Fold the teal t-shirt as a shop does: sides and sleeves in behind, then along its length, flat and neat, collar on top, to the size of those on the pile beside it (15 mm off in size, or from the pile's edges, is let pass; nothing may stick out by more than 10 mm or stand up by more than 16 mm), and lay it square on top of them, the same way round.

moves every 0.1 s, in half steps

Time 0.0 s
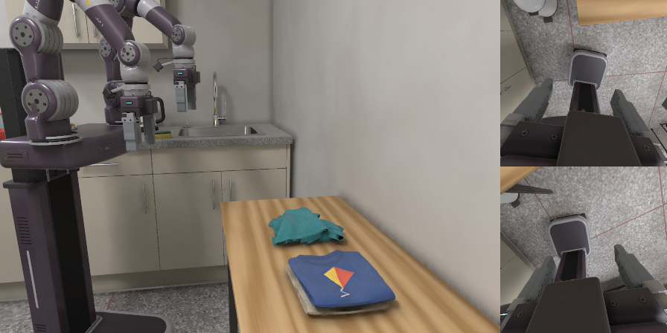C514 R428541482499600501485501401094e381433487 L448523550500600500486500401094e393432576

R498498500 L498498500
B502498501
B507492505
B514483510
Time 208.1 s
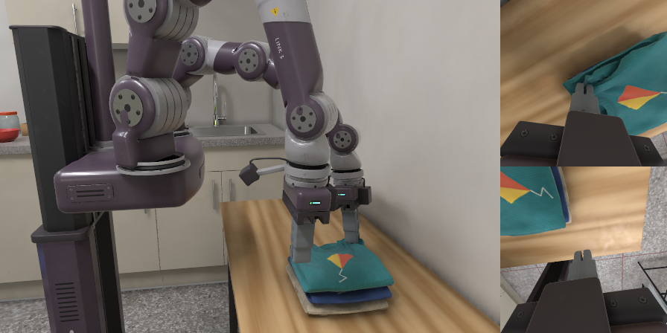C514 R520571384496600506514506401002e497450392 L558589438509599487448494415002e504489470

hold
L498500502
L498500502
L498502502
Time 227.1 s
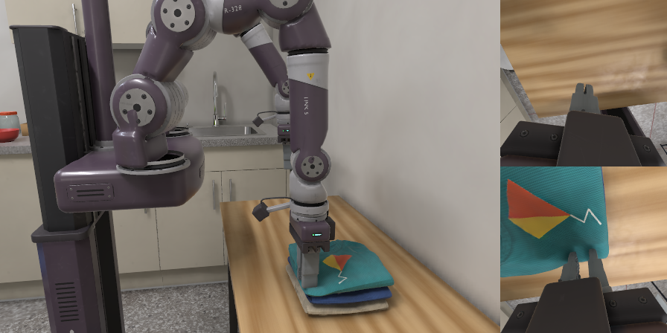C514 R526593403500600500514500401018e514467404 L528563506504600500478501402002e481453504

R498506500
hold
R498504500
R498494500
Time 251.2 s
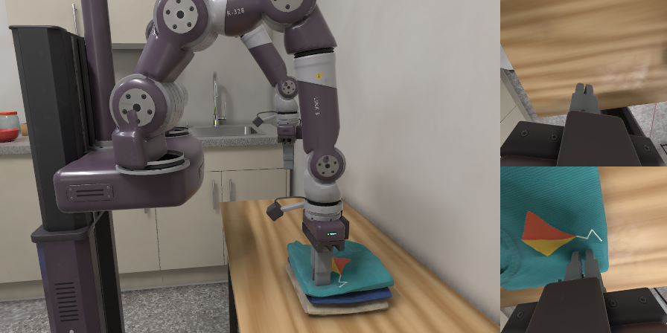C514 R533593403500600500514500401009e515468405 L528563506504600500478501402002e481453504

R498478500
R498460498
R495446493
R490442481
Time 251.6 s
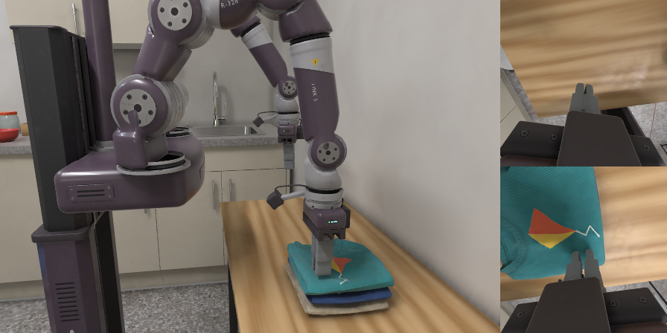C514 R532586402500600500514500401009e511462404 L528563506504600500478501402002e481453504

R486446469
R483452458
R480458450
R477462446500500502500
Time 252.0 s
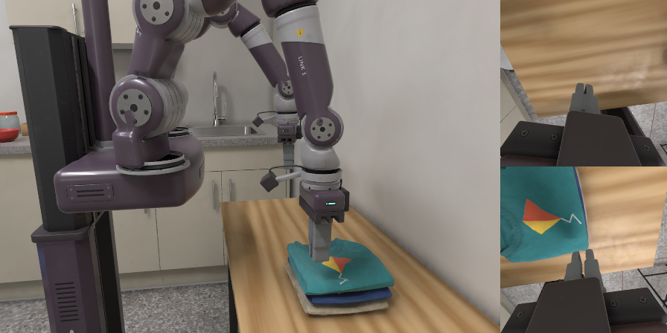C514 R529576395500600500514500401009e503454400 L528563506504600500478501402002e481453504

R475466447502500504500
R475470447503500506500
R475476447503500506500
R479482456502500504500
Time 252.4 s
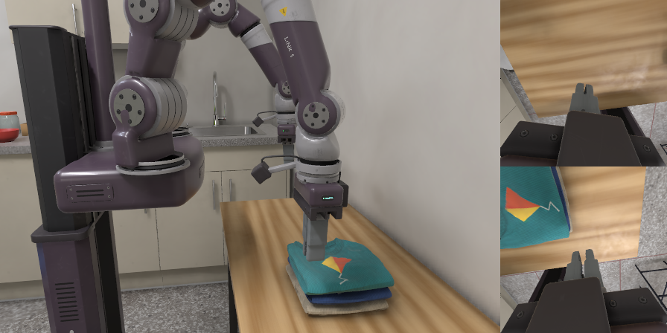C514 R525569383498600503514503401009e497450393 L528563506504600500478501402002e481453504

R484488468
R490494483500500502500
hold
hold
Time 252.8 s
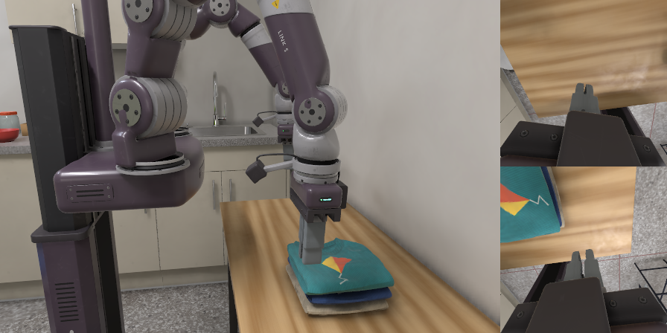C514 R523568379497600504514505401009e496450390 L528563506504600500478501402002e481453504

hold
hold
R503500508500500500503
R512502517500500498503
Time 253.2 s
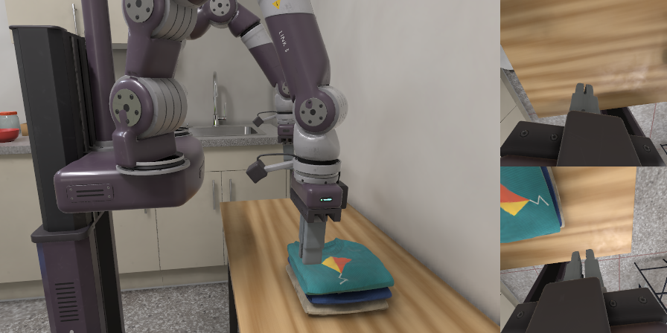C514 R523568380496600504514505401012e496450391 L528563506504600500478501402002e481453504

R521506528498500498496
R531510537498500498500
R538512546498500498500
R540514549498500496500
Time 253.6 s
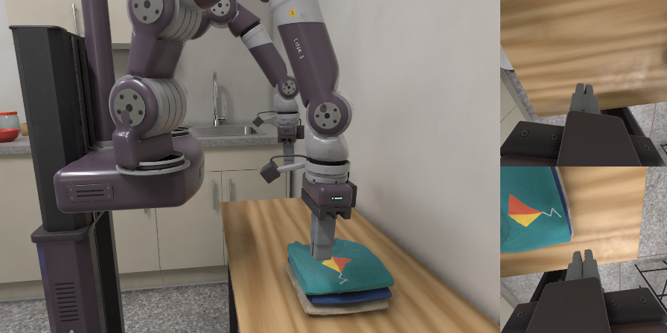C514 R529571387497600502514503401006e501452395 L528563506504600500478501402002e481453504

R543514551
R541514553500500496500
R543514553500500496500
R543516553498500496500
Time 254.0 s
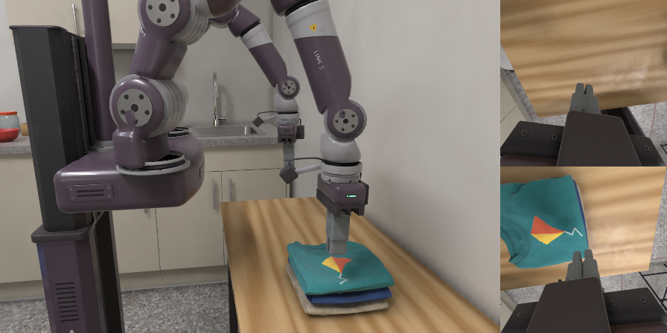C514 R539574397499600500514501401006e507456402 L528563506504600500478501402002e481453504

R543516555
R545516559
R550514562
R552514562
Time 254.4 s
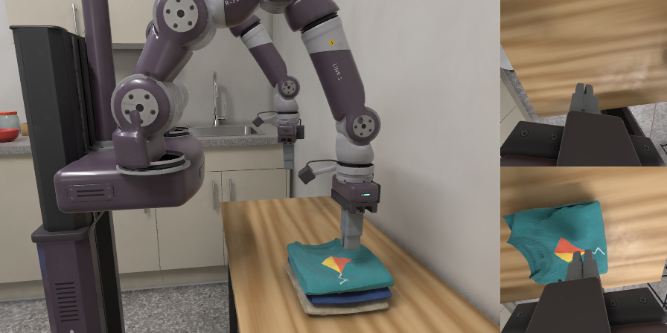C514 R548578409499600499514499401006e513461410 L528563506504600500478501402002e481453504

R547516559
R539520552
R524526535
R511536521502500498500
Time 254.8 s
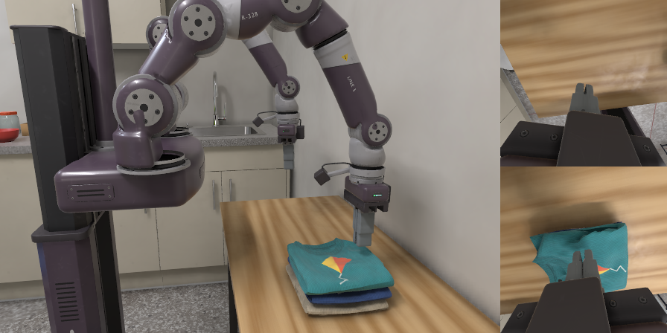C514 R557582420499600499514499401006e518468416 L528563506504600500478501402002e481453504

R501546510
R495552505
R496544500
R498528500500500498497
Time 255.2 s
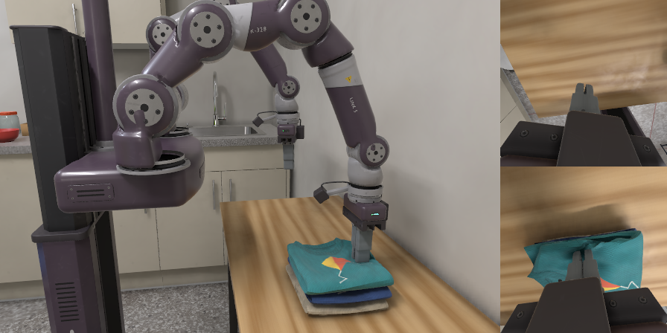C514 R557592421499600500514500401006e522475417 L528563506504600500478501402002e481452504

R498512500
hold
R496510500502500502508
hold
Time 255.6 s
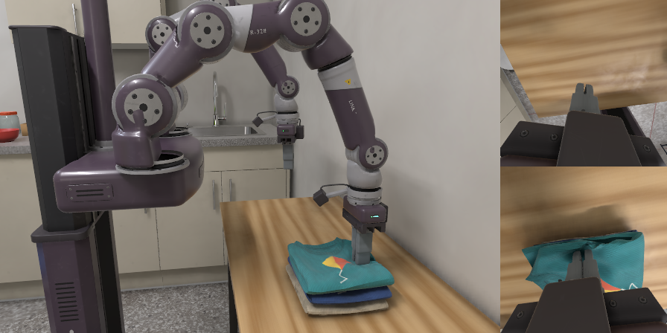C514 R557593421500600499514499401004e522476417 L528563506504600500478501402002e481453504

R496510498502500500490
R496510498500500500500
R496510500500500500507
hold
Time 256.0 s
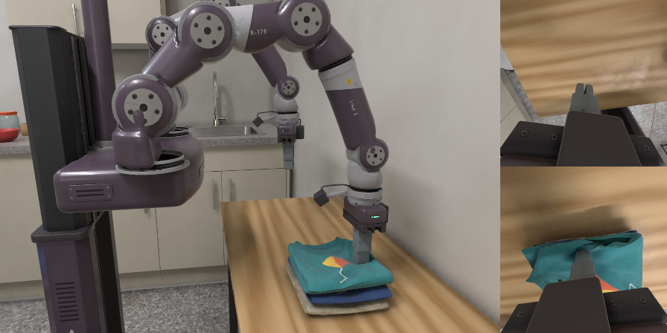C514 R557593421500600499514499401003e522476417 L528563506504600500478501402002e481453504

hold
hold
hold
R496496498
R496480497
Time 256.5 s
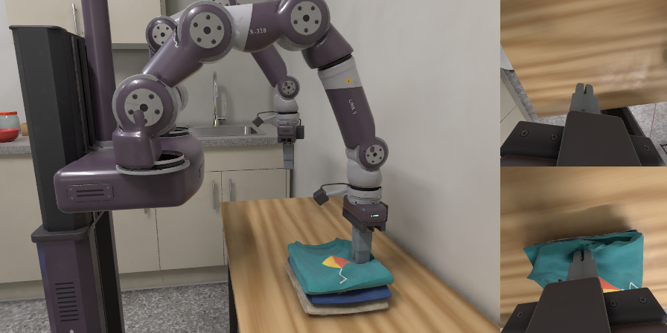C514 R557592421500600500514500401004e522475417 L528563507504600500478501402002e481453504

R497466494
R497456490
R497464476
R497480460
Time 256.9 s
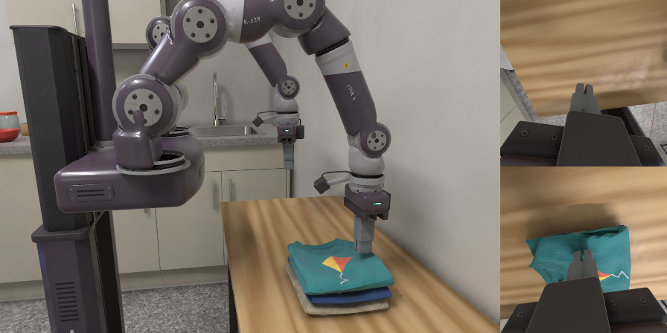C514 R557585418500600500514500401004e519469415 L528563506504600500478501402002e481452504

R499494456
R497506462
R495528476
R495546489
